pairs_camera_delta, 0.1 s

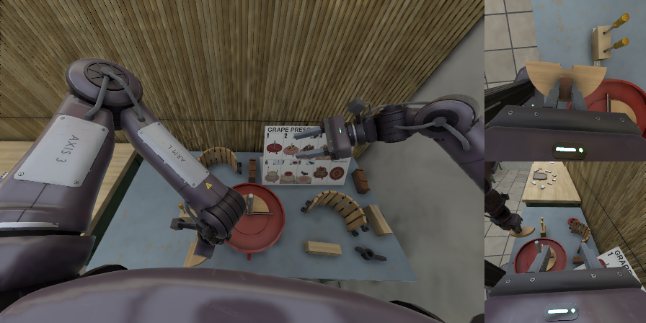R 169 -47 476, -84 17 52, 11 -87 47, 58. L -120 258 530, -27 55 79, 20 -77 61, 21. Base. Camera 733, 0 -62 -78

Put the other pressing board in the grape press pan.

R: position x=-1 y=+0 z=+0 rotation rx=-0.1 ry=+0.1 rz=-0.1 | L: position x=+12 y=+0 z=-1 rotation rx=+0.0 ry=+5.6 rz=+7.1 grip=-21
